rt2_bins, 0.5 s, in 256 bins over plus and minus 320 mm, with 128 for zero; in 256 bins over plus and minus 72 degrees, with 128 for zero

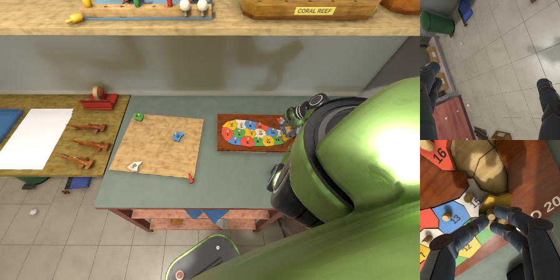R 360 -657 62, -3 -3 -100, -93 -37 4, 3, tips 0 -10 145, 12 13 147, -12 6 145. L 189 525 3, 59 14 -80, -72 -36 -60, 126, tips 0 75 145, 12 -74 147, -12 -74 147. Base. Head -32 56. Camera 92 -39 819, 47 -30 -83, -53 -85 0

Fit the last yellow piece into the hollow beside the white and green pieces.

0 128 128 128 126 131 124 255 128 128 128 128 128 128 128 128 128 128 128 128 128 128 128 0 128 128 128 128 128 128 128 128 128 128 128 128 128 128
